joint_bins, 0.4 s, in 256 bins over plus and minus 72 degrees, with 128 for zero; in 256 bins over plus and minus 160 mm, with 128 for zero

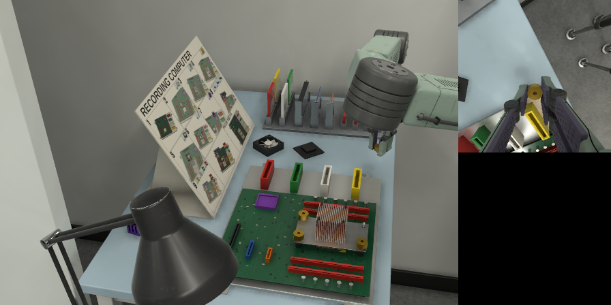R joints -41 108 87 140 76 78 22, 493 -159 84, 0 -1 -100, -87 49 -1, 19. Torso joints 620. Base. Camera 509 1024 809, 24 -81 -54, -97 -25 -5

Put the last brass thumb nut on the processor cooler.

105 128 118 132 121 133 81 28 128 128 128 128
